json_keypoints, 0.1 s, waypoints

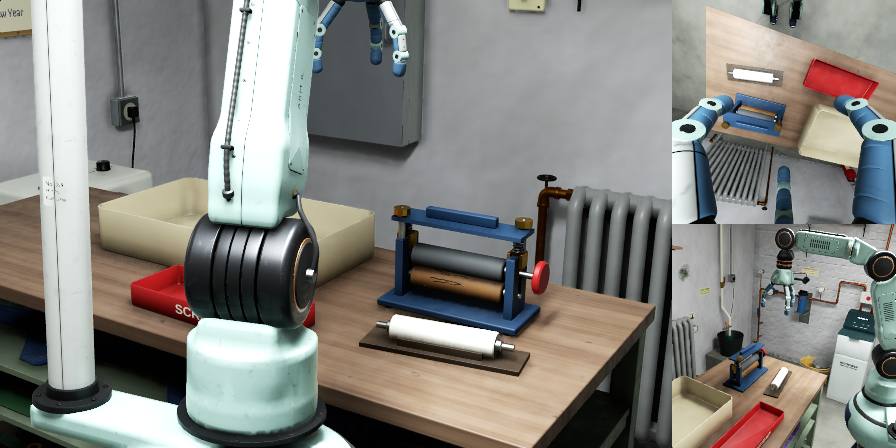R 450 62 450, 0 0 -100, 39 92 0, 124, tips 0 -70 147, 61 35 147, -61 35 147. Base. Camera -834 -469 638, 87 39 -30, 41 -91 0
{"arm": {"points": [449.5, 62.1, 569.8, 422.0, -4.3, 449.8, 477.6, 128.4, 449.8], "thumb": [0.0, -70.0, 146.9], "index": [60.5, 34.8, 147.1], "middle": [-60.7, 34.9, 147.0]}, "base": [0.0, 0.0, 0.000]}

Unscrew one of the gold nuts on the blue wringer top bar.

{"arm": {"points": [500.1, 63.4, 549.9, 445.8, 31.9, 430.2, 554.5, 92.4, 429.7], "thumb": [0.0, -64.0, 146.9], "index": [49.6, 28.8, 147.0], "middle": [-49.7, 28.8, 147.0]}, "base": [0.2, -0.5, 0.000]}
